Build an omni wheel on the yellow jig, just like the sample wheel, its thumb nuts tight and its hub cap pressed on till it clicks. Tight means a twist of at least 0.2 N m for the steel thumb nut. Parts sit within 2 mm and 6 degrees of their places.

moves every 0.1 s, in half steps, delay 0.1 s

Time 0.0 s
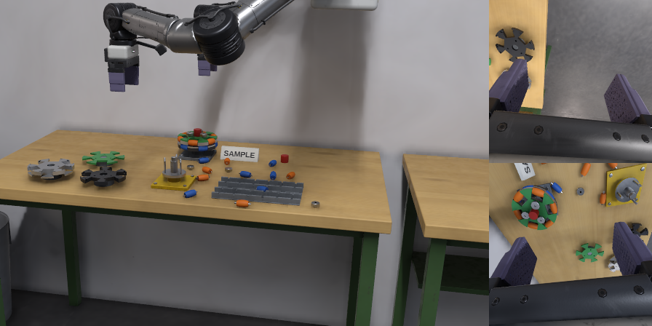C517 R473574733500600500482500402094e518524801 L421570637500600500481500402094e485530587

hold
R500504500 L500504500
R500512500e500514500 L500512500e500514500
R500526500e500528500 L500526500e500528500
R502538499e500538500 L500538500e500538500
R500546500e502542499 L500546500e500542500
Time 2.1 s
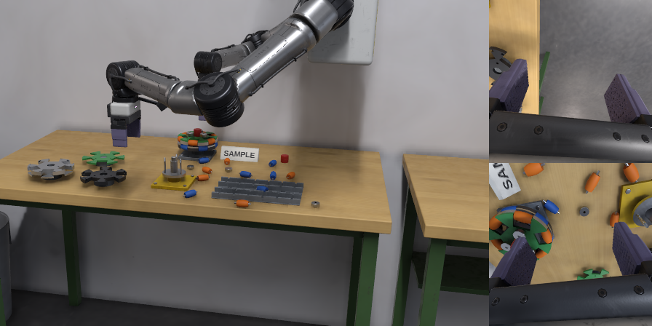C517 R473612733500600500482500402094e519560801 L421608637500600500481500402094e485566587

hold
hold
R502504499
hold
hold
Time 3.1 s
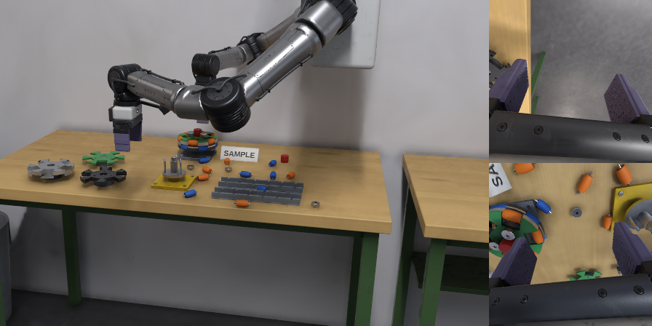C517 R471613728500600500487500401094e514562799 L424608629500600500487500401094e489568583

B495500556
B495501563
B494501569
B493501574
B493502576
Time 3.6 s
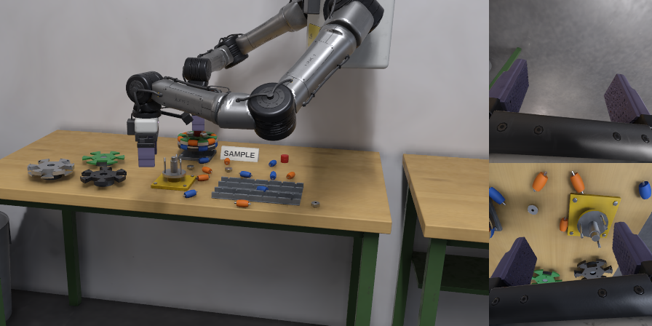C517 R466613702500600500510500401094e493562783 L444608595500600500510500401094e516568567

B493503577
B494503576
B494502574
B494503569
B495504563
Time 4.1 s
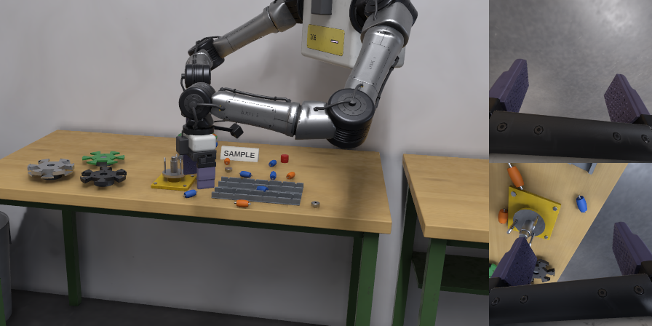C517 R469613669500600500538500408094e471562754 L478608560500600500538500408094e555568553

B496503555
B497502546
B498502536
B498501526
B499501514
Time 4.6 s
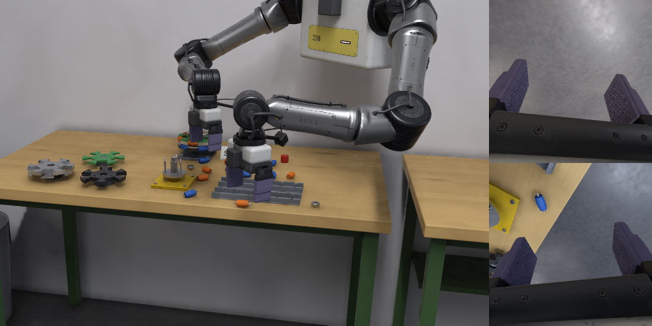C517 R475613649500600500554500416094e461562730 L504608543500600500554500416094e583568550

hold
hold
hold
L501502502
hold
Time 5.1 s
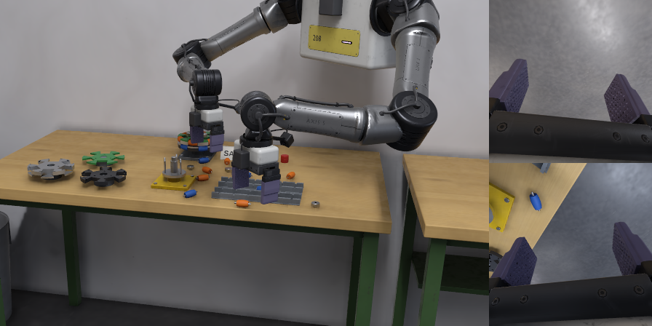C517 R476613647500600500556500417094e460562727 L506609542500600500555500417094e587568550

hold
hold
R492504516502486496500
R483508530505470494500
R474510545508456491500
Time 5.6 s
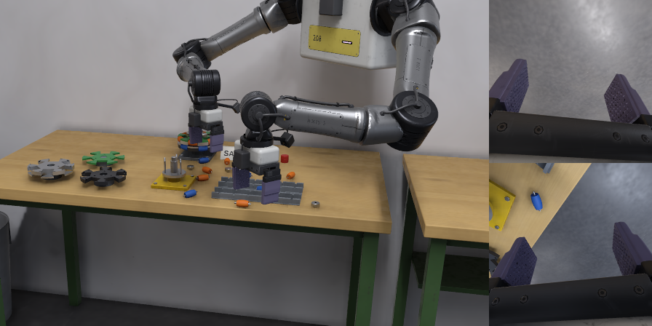C517 R475614649502600501562500421094e460562728 L506609542500600500555500417094e587568550

R470512550510448490500
R466514555513444490500
R464516559516442491500
R464516562517440492500
R462514563516440495500
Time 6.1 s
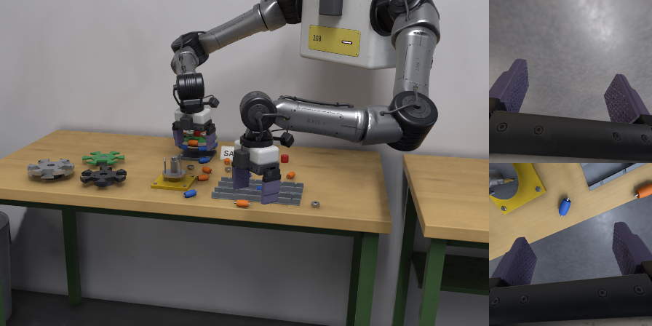C517 R466618664507599515592500462094e458556736 L506609542500600500555500417094e587568550

R461514562516438498500
R460514560517438500500
R460514560518440501500e493476518
R458514561518440504500e494474522
R457514560516440505500
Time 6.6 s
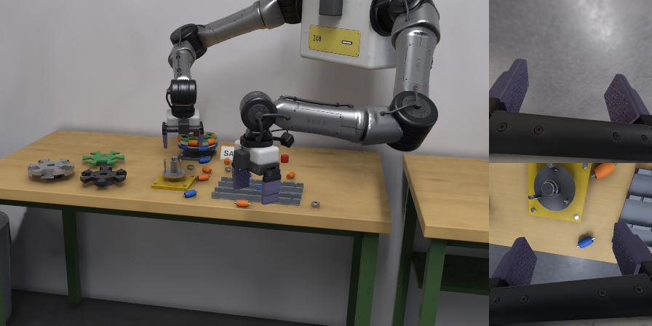C517 R455622681494595532598500519094e457551742 L506609542500600500555500417094e587569550

R459514558516440505500
R461512554516442508500
R464512549513446510500
R470510543510454507500
R475508534508464507500
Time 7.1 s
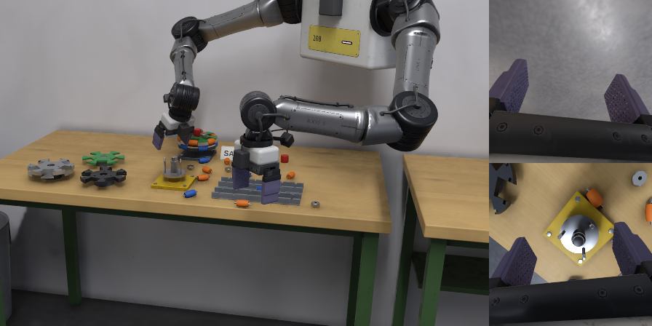C517 R444625696469588534574500567094e457546751 L506609542500600500555500417094e587569550

R486504518504480505500
hold
hold
R518502501498508497460
R538500504495514494460
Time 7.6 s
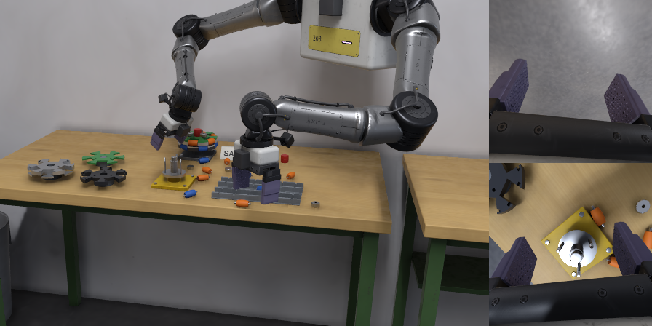C517 R442626699463587532565500576094e458544755 L506609542500600500555500417094e587569550

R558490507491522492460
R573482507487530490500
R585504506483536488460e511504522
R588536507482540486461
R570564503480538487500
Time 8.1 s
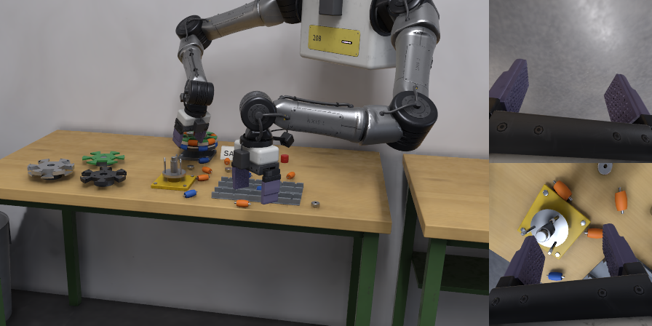C517 R461626701479593529583501556067e460545759 L506608542500600500555500417094e587568550

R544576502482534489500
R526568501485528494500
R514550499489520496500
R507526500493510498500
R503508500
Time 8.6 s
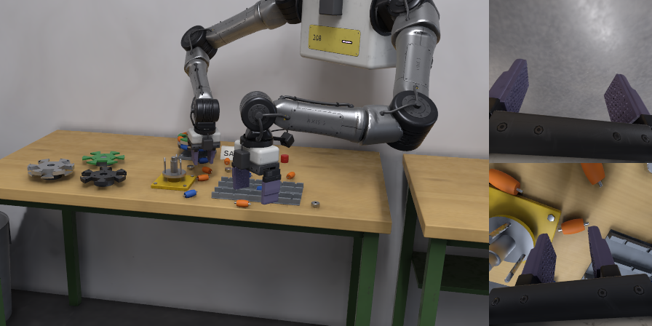C517 R470643701493598520595500532042e465554761 L506609542500600500555500417094e587568550

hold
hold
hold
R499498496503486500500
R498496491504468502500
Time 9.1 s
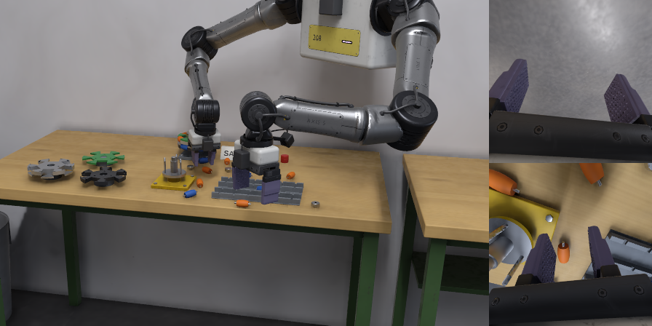C517 R471643701493598520594500533042e465554761 L506609542500600500555500417094e587568550

R498494484505456504500
R498492484508448504500
R498488484508442504500e486492478
R497486482506438505500e486488481
R496490481506438508500e488490484
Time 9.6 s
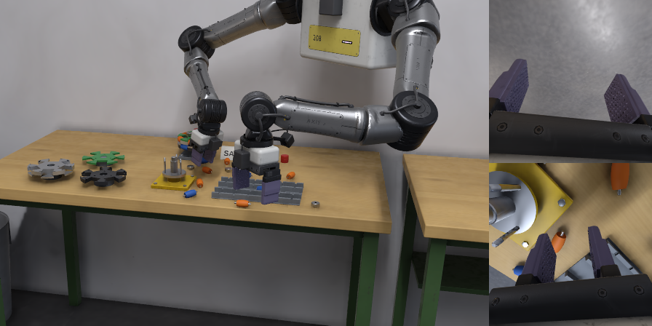C517 R470640697480596519569500572042e463554756 L506609542500600500555500417094e587568550

R499494478504436509500e490492483
R499498478503436508500
R497504480503438508500
R498512481502440509500
R500514483500444510500
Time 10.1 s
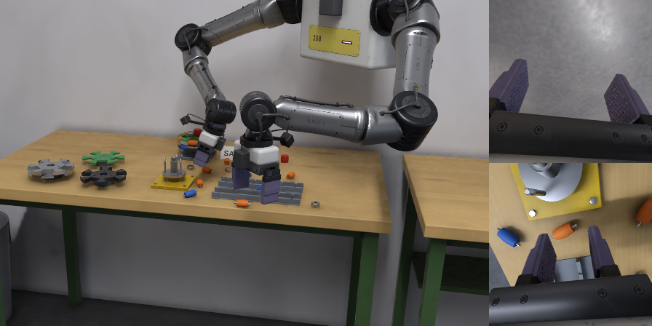C517 R469640692465593506515500599042e460552752 L506609542500600500555500417094e587568550

R499512488500452507500
R500510493499462506500
R500506497500478503500
hold
hold
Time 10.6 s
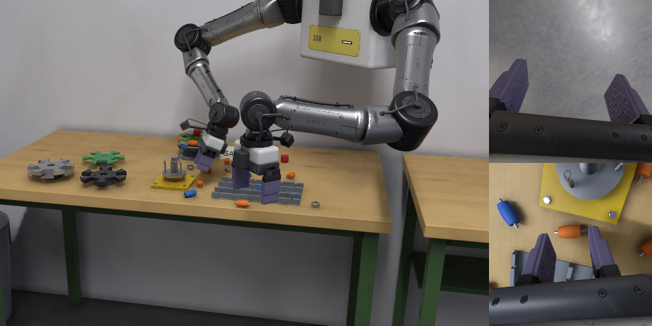C517 R469643689460591492481500598042e460551752 L506609542500600500555500417094e587568550

R502520499502506489500
R505540496503510478500
R505544494504510475500
R505540496503508478500
R503532498501506484500
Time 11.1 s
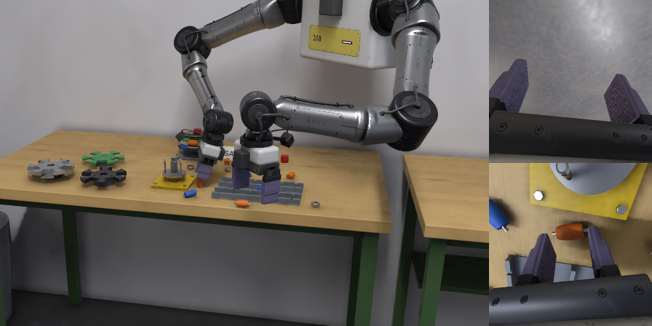C517 R470651688474596497487500599042e460553749 L506609542500600500555500417094e587568550

R502524499500504493500
R500514500500502497500e497502490
hold
hold
R500498500500500500480
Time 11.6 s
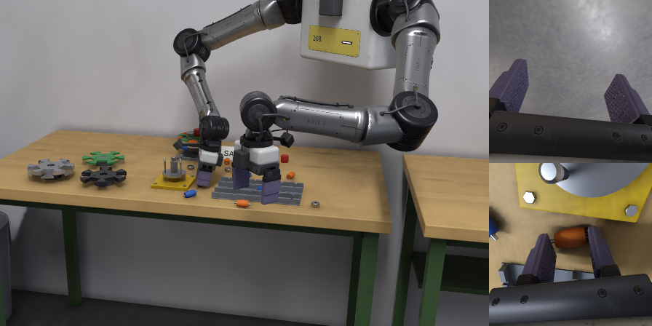C517 R470655688479598498489500599042e459555746 L506609542500600500555500417094e587569550

hold
hold
R500500500
hold
hold
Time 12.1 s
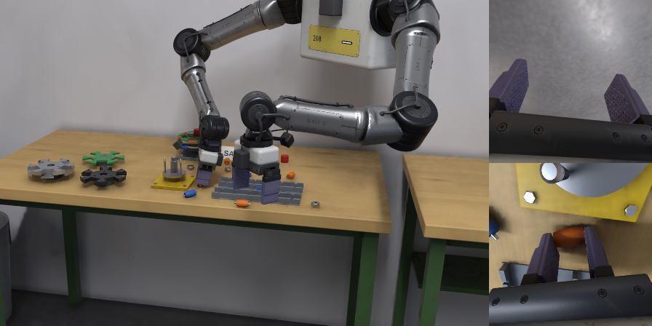C517 R470655688479598498489500599033e459555746 L506609542500600500555500417094e587569550

hold
hold
R506484508
R515470516
R529472536
R543486550
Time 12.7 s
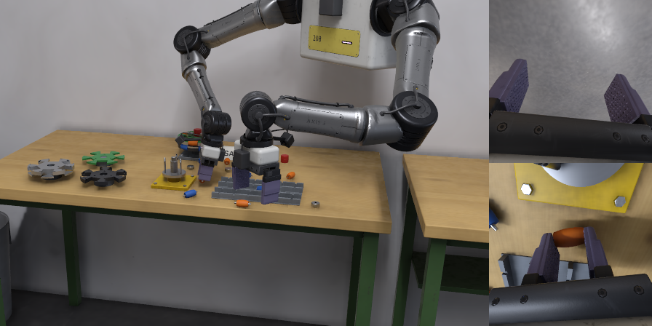C517 R472651691479598498489500599033e459553749 L506609542500600500555500417094e587569550

R542504549
R532518536500498500500
R517524520
R506524508500500500510
R501514502
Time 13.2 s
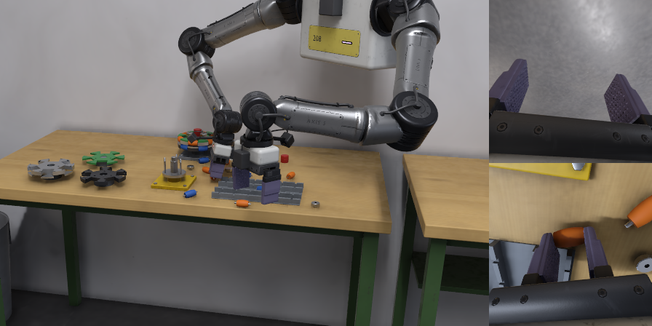C517 R481654700479598498489500599033e463554757 L506609542500600500555500417094e587569550

hold
R500500500
hold
hold
hold
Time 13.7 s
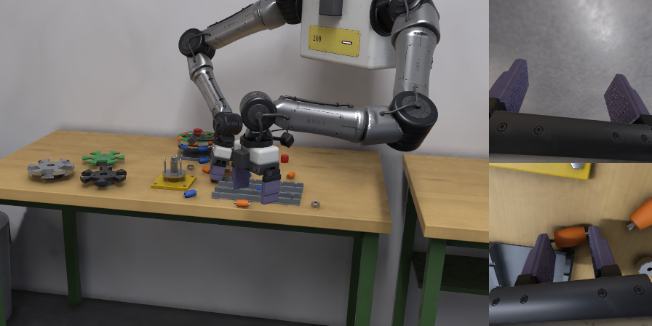C517 R481655700479598498489500599043e463555756 L506609542500600500555500417094e587569550

hold
R497484500
R494468502499504498500
R489466506500518497500
R488470507501530494500
R485468506500540490500
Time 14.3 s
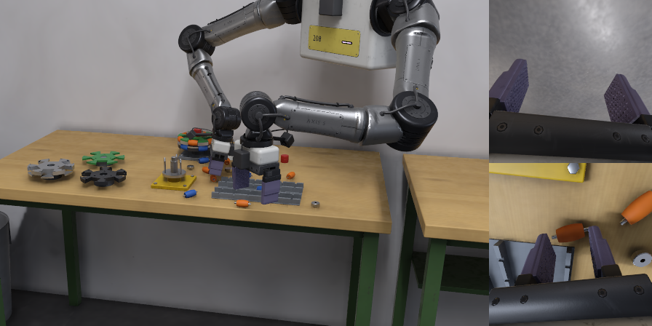C517 R480650701480598499495500600043e463552759 L506609542500600500555500417094e587569550

R478464511499548488500
R471462512497554490500
R470462513497556490500e502468526
R468464511494558489500e503466528
R466466511493558490500
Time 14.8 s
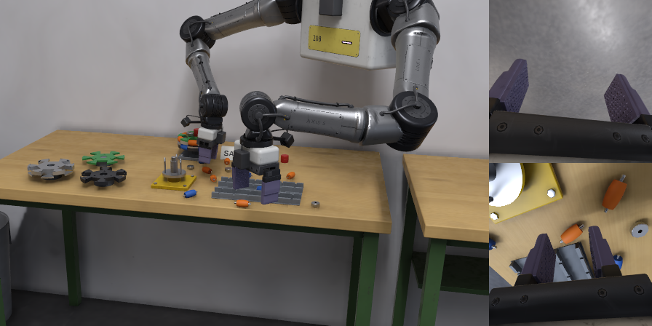C517 R473640704491599504540500592043e463545766 L506609542500600500555500417094e587569550

R464470515493558490500
R461474514493556490500
R456480515491556492500
R455486514490558493500
R455498516488558494500
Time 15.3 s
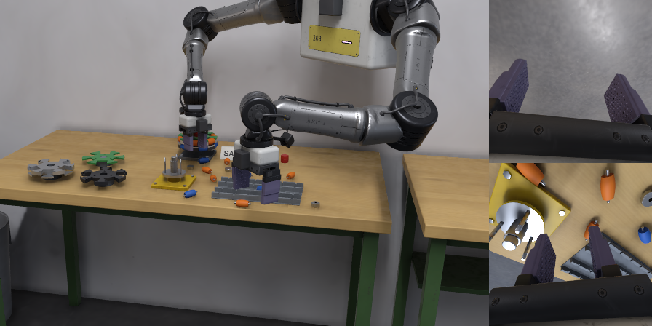C517 R463632707501600499582500557043e466538774 L506609542500600500555500417094e587568550

R454508515488558497500
R455518514489556498500
R460526513489556498500
R467534510487554500500
R473536508488552501500
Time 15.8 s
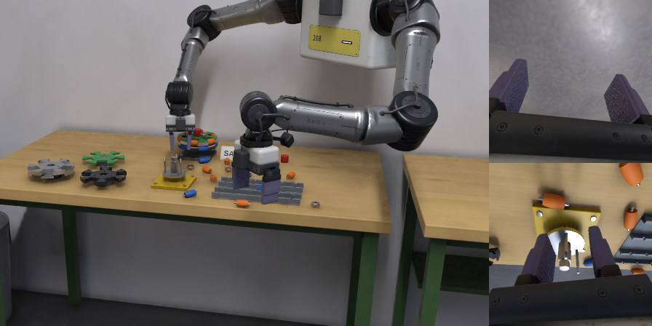C517 R451635711501599487600500505043e469538778 L506609542500600500555500417094e587568550

R480534507491544502500e501514494
R485528504493534500500e498508494
R491516502496520501500
hold
hold
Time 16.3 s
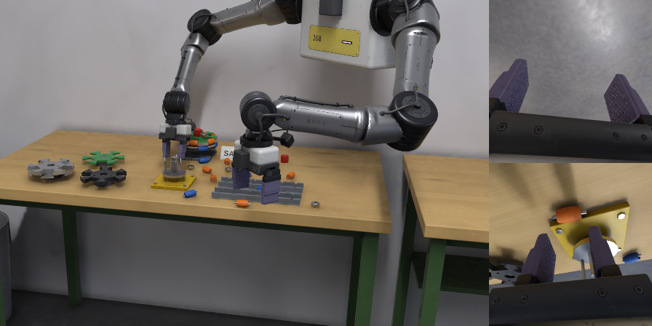C517 R446643713494598480595499469043e469541777 L506609542500600500555500417094e587569550

hold
R500518500510498497500
R501538502522498493500
R501544502525496494500
R501540502522496493500
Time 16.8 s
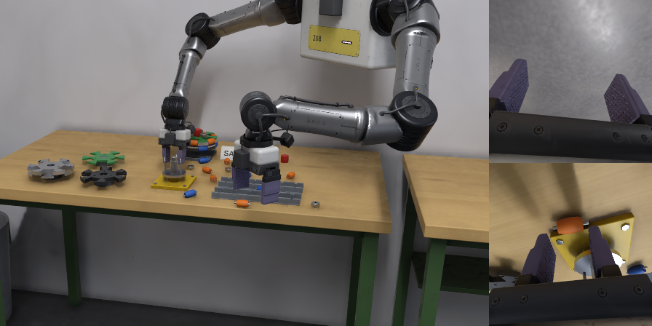C517 R446648713497599490595500470043e468544773 L506609542500600500555500417094e587568550

R502532503515498496500
R501524502509500498500
hold
R500504500
hold
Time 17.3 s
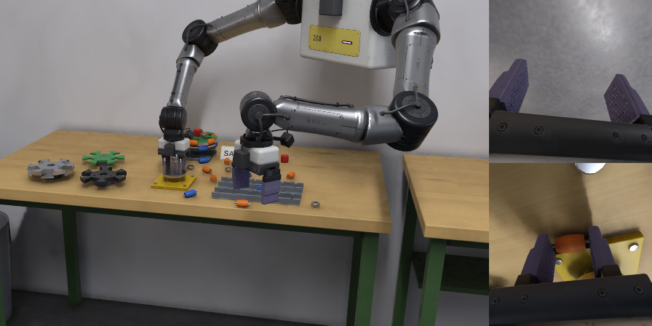C517 R446655713500600500596500471043e465549766 L506609542500600500555500417094e587568550

R500500500500500500479
hold
hold
hold
hold
hold
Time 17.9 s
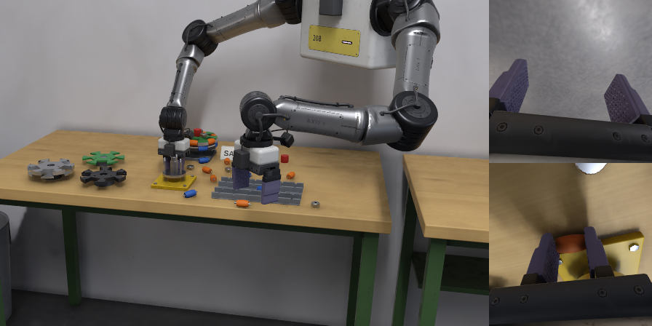C517 R446655713500600500596500471033e465549766 L506609542500600500555500417094e587568550

hold
hold
R498484504
R498470511
R495476534
R492492553
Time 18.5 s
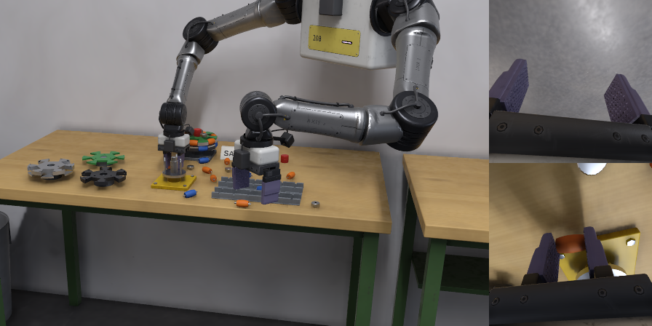C517 R446651715500600500596501471033e466547768 L506609542500600500555500417094e587568550

R494506552
R496516538
R498520521
R498520511500500500510
R500512503498500501509
